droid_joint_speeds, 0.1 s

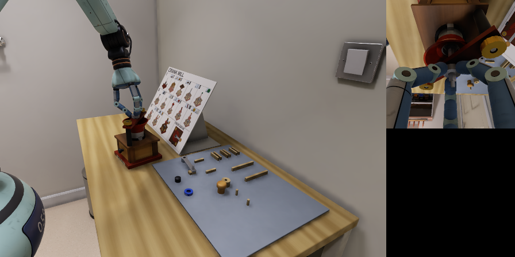R joints -44 32 102 -26 58 82, 380 258 170, 8 -36 -93, 93 -31 21, 16, tips 0 -13 145, 14 8 145, -16 9 145. Torso joints 317. Base. Camera 210 -494 428, 43 81 -39, 89 -46 3

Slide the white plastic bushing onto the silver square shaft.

[0.01, -0.05, 0.04, 0.03, -0.05, -0.03, 0.90, 0.000, -0.026, 0.005, 0.045, 0.015, 0.015, -0.060, 0.026, 0.025, 0.000, 0.000, 0.000, 0.00]
